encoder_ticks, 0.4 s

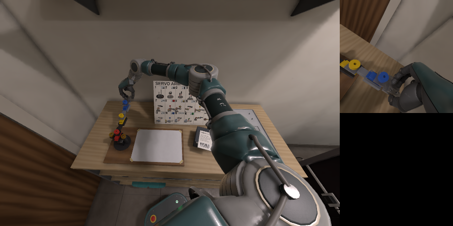R joints 87 28 -95 59 109 -50 -32, 705 -77 211, 0 0 -100, 59 81 0, 24, tips 15 27 125, 24 67 126, 6 66 125, -10 40 66, -21 39 59. Torso joints 768. Base. Head -29 50. Camera 122 -41 684, 56 -31 -77, -49 -87 0
3033,2372,969,2714,3290,1481,1689,24,15,27,125,24,67,126,6,66,125,-10,40,66,-21,39,59,768,0,0,2048,1717,2616

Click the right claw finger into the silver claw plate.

3033,2370,957,2710,3302,1491,1681,24,15,27,125,24,67,126,6,66,126,-10,40,66,-21,39,59,766,0,0,2048,1718,2616
